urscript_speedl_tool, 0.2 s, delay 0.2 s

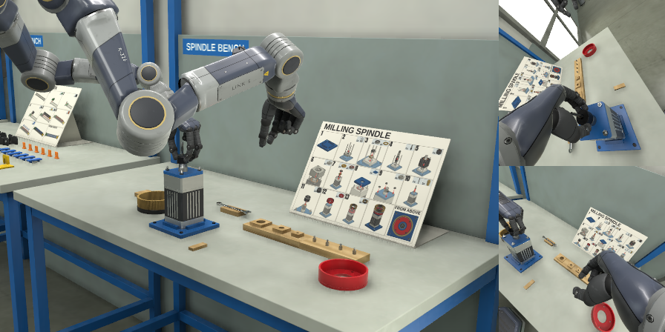R 42 231 1285, -30 94 17, 49 0 87, 9, tips 15 30 124, 15 65 126, 6 43 74, -10 40 66, -21 39 60. L -177 330 1560, 0 100 1, -89 -1 46, 25, tips 14 -25 124, 24 -64 125, 7 -66 125, -10 -43 56, -22 -42 51. Base. Camera 1382, 0 22 98, 100 -1 0

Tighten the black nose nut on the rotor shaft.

speedl(in_tool([0.000, 0.000, 0.000, 0.00, 0.00, 0.00]), a=5) # right
rq_move(230) # right
set_thumb([0.000, 0.000, 0.000]) # right
set_index([0.000, 0.000, 0.000]) # right
set_middle([0.000, 0.000, 0.000]) # right
set_ring([0.000, 0.000, 0.000]) # right
set_little([0.000, 0.000, 0.000]) # right
speedl(in_tool([0.001, 0.002, -0.002, 0.01, 0.01, 1.28]), a=5) # left
rq_move(229) # left
set_thumb([-0.004, 0.033, 0.011]) # left
set_index([0.003, -0.016, 0.004]) # left
set_middle([0.003, -0.016, 0.007]) # left
set_ring([0.000, 0.000, 0.000]) # left
set_little([0.000, 0.000, 0.000]) # left
set_base([0.000, 0.000, 0.00])
